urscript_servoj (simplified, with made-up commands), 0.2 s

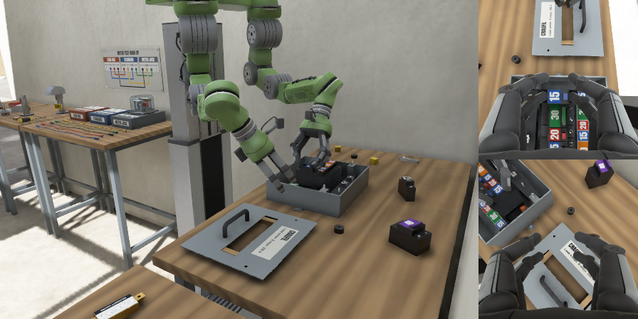R joints 41 -35 94 46 80 -127 54, 454 -336 152, 38 42 -82, 75 -67 0, 51, tips 19 -34 147, 18 34 147, -18 34 147, -18 -34 147. L joints -30 -21 85 38 60 -100 62, 440 -155 135, 1 -57 -82, -100 0 -1, 29, tips 19 22 146, 18 -23 146, -18 -25 147, -18 25 147. Torso joints 805. Base. Camera 853 -1060 485, -56 76 -32, 81 58 -4
right: servoj([0.7196, -0.6184, 1.6422, 0.8029, 1.4049, -2.2186, 0.9411])
right: rq_move(151)
right: set_thumb([0.019, -0.034, 0.147])
right: set_index([0.018, 0.034, 0.147])
right: set_middle([-0.018, 0.034, 0.147])
right: set_ring([-0.018, -0.034, 0.147])
left: servoj([-0.5282, -0.3698, 1.4915, 0.6563, 1.0514, -1.7424, 1.0775])
left: rq_move(197)
left: set_thumb([0.019, 0.022, 0.146])
left: set_index([0.018, -0.023, 0.146])
left: set_middle([-0.018, -0.025, 0.147])
left: set_ring([-0.018, 0.025, 0.147])
set_torso([0.805])
set_base([0.000, 0.000, 0.0000])

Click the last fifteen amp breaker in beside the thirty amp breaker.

right: servoj([0.7206, -0.6220, 1.6439, 0.8056, 1.4056, -2.2194, 0.9408])
left: servoj([-0.5282, -0.3657, 1.4437, 0.6549, 1.0337, -1.6927, 1.0332])
left: rq_move(196)
left: set_middle([-0.018, -0.006, 0.141])
left: set_ring([-0.018, 0.006, 0.141])
set_base([0.000, 0.000, -0.0001])
